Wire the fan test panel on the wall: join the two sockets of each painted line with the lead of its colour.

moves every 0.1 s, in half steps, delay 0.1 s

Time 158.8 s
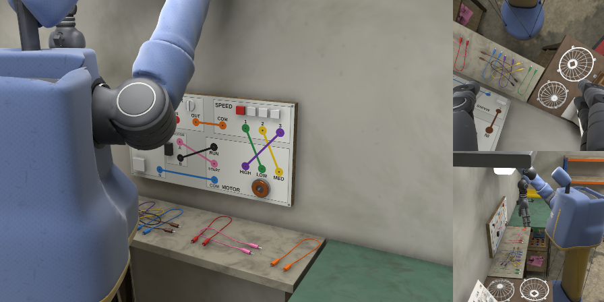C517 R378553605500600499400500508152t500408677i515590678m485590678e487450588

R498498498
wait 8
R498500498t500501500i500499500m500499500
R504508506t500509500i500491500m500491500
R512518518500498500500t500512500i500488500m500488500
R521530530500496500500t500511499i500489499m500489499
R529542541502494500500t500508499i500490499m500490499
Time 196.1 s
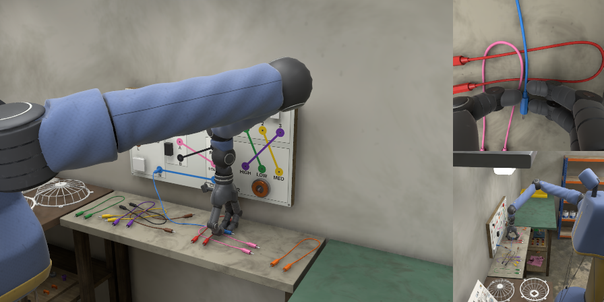C517 R496674591499600499555501584006t500479657i515506660m485511660e531537502

R494494496i500500499
R490480490t500504500i500500498m500495498
R488460484t500503500i500498499m500496499
R486440478t500504499m500496499e504468480
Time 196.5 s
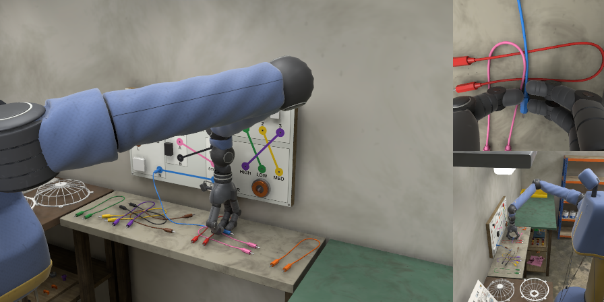C517 R495672589499600499555501584003t500481658i515505659m485509660e531536501

R484440478i500497500e506466476
R486450482t500505498i500497499m500495498e504476482
R492468488t500506498i500496499m500494498
Ri500496498m500493497
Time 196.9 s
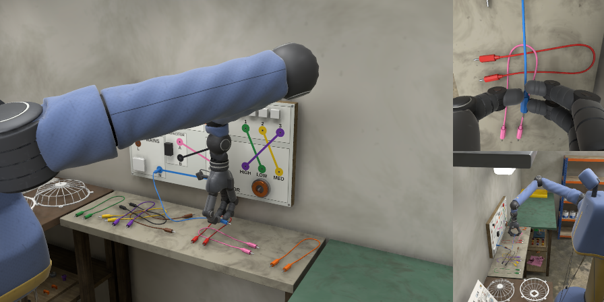C517 R493660585500600500555500584002t500482659i515504660m485509661e532529496

Rt500507497i500495498
Rt500508496i500495497m500492496
R496496500i500495497
Rt500509496i500494497m500491496
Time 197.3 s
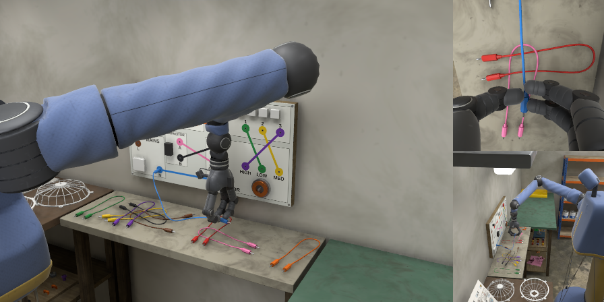C517 R493660585500600500555501584001t500482659i515503660m485509661e532528495

hold
Rt500510495m500490495
Rt500511494i500493496m500489494
hold
R494494500500492498500t500512493
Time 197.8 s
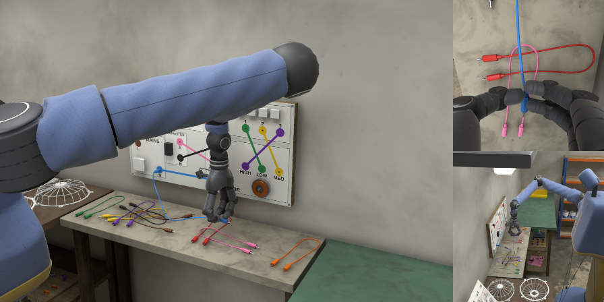C517 R493660585500600500555501584000t500482660i515502660m485508662e532528495

R488486502498480498500
R482476506498462496500t500513492i500492495m500487493
R476468510498444492500e477468530
R468460511496428490500e471454533
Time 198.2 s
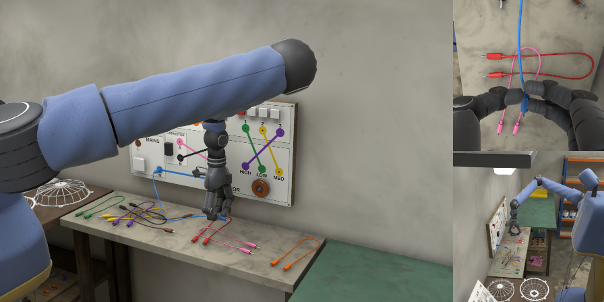C517 R491657586501600499540500591000t500482660i515502660m485509662e531525497

R460452513498414488500t500514491m500486492e467448533
R458450513500406488500t500515491i500491494e472446521
R458448513500404488500e476450514
R460448513502404488500e482452502
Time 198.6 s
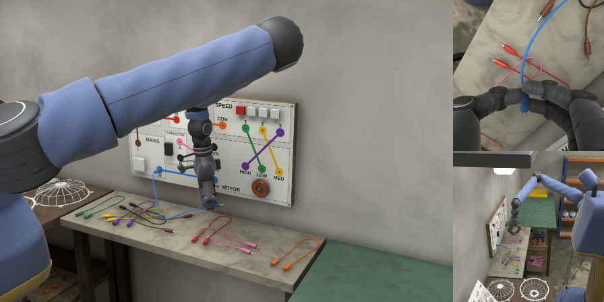C517 R482647589510599503469500595000t500483660i515501660m485508662e523510504

R462450515506406490500t500516490i500491494m500485491e490456488
R475462530506416492500e496474488
R495478550506434494500e498492498
R509494554504458498500t500517489i500490493m500484491e498506506
